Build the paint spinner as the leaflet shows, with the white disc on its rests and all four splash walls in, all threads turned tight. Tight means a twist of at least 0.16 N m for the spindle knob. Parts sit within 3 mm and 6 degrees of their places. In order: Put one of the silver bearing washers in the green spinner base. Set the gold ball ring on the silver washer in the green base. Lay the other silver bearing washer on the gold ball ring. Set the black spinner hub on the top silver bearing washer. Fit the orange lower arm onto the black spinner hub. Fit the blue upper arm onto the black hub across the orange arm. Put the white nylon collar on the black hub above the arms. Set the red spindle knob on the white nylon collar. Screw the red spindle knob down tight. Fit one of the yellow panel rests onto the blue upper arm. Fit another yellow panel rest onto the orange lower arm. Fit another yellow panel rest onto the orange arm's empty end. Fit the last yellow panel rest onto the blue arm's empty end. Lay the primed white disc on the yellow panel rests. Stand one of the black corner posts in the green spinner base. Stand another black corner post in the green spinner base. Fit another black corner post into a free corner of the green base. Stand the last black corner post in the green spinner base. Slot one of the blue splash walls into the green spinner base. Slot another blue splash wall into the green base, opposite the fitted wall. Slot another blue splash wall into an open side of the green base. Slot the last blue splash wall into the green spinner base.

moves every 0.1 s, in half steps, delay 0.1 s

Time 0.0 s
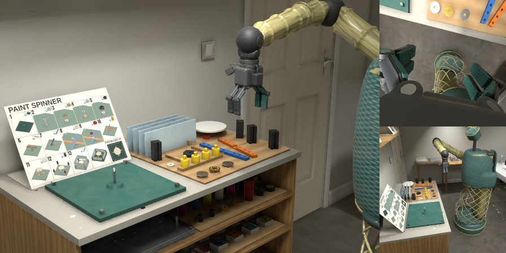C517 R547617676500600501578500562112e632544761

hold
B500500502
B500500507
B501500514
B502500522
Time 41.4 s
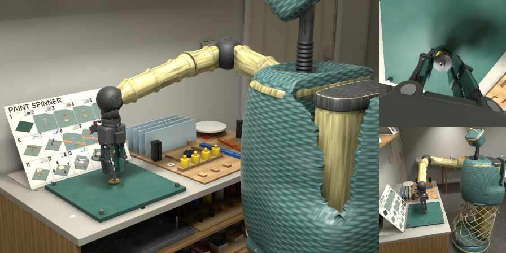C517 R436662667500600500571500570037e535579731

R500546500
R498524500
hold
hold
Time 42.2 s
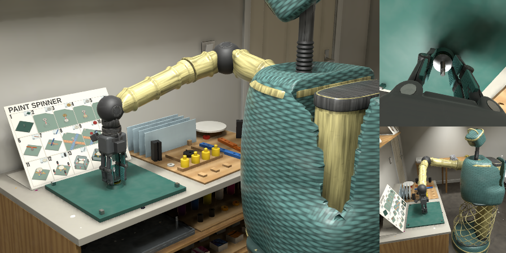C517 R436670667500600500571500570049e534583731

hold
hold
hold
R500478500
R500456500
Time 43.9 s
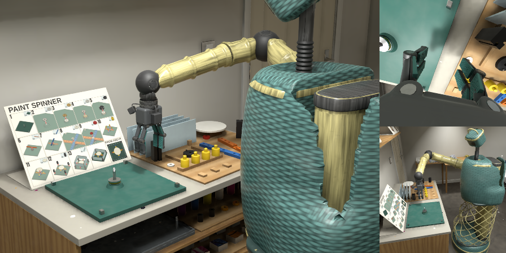C517 R466656704499600500571500570074e574576753

R578514597
R578514597
R576516595
R574518592
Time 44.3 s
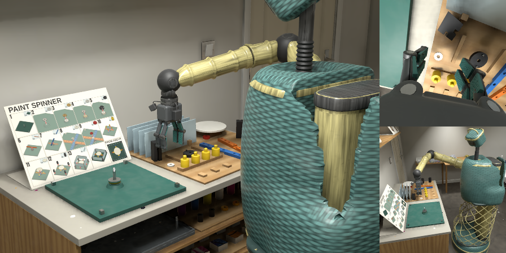C517 R483659725499600500571500570074e597579759

R564522579
R552524564
R533526542
R519522524500502500500e521520504
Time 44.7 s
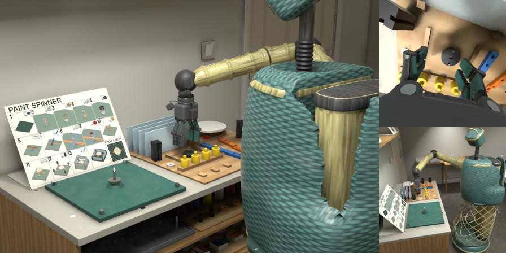C517 R497664743500600500571500570074e614583762

R507514509
hold
hold
hold
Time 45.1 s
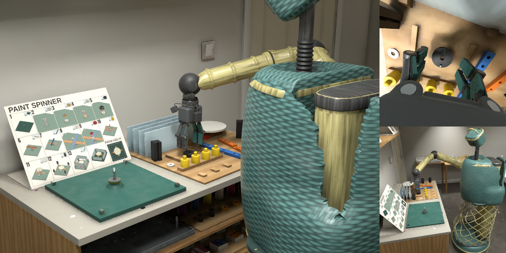C517 R500668746499600500572501569074e617586762

hold
hold
hold
R500508496
R500520496
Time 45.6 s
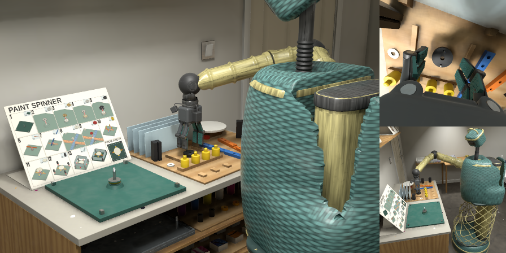C517 R500668746499600500572500569074e617585762

R500532498
R498536500
R500528498
R500518498
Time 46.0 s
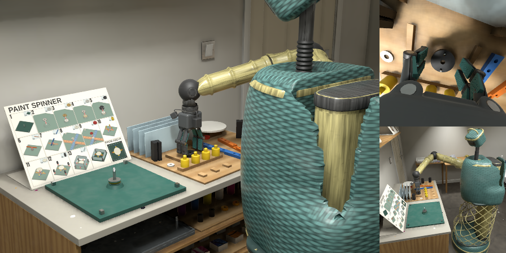C517 R500674746500600500572500569074e616588762

R500508500
hold
hold
R500498498500498500473
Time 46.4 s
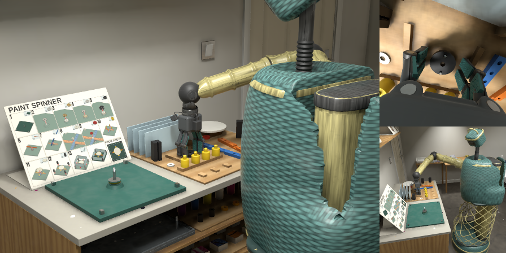C517 R500676746500600500572500569074e616589763

hold
hold
hold
hold
R500500500500500500494
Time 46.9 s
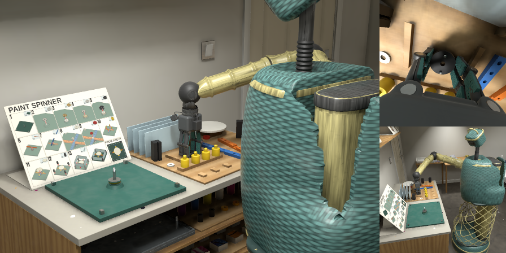C517 R500676746500600500571500570051e616589763

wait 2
R500488498
R500476498500502500500
R497462492500512498500
R491454479500524498500
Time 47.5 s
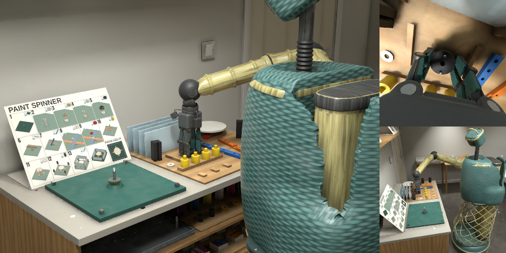C517 R500672746500600500572500569051e616588762

R480448450500536500500
R470448421500546500500e461470493
R463456396500556498500
R458466384500562498500
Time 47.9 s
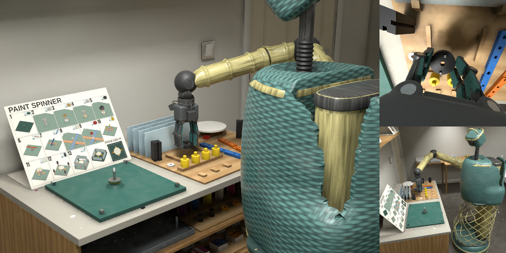C517 R495662733500600500590500545051e612581761

R449474381500564500500
R441476382500562500500
R432478385498562500500e393468469
R420478393498564500500e389472463
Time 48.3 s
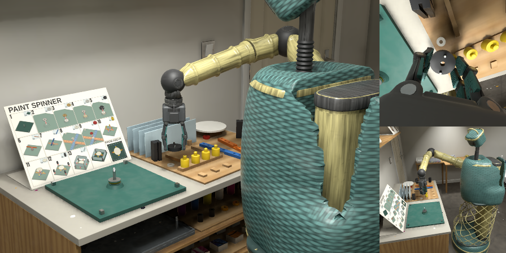C517 R484656707500600501600500499051e593572757

R411478402498564500500e386472456
R402478409500564500500e385472448
R397482416500562500500
R396484424500562502500
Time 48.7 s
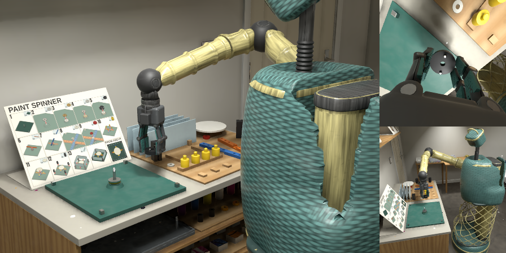C517 R464652687501600500588499453051e568566747

R405490435500554502500
R421498447500546502500
R445510464500534502500
R468516482500522502500
